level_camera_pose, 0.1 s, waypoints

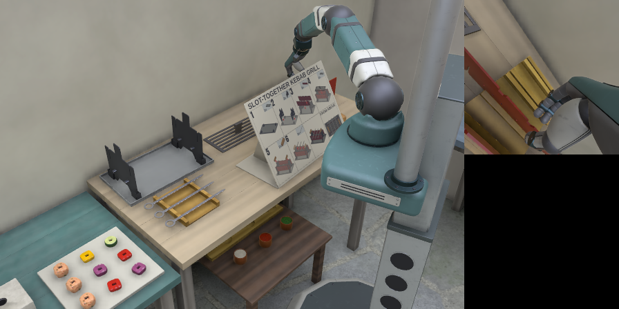R 257 922 1785, 40 91 -8, -63 34 69, 24, tips 15 27 124, 21 66 125, 4 66 125. Base. Camera 1042, -1 59 81, 100 2 0
R564731696540591492437534569024t500500500i500500500m500500500 B500500500

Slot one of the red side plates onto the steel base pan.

R565731697540591492437534570024
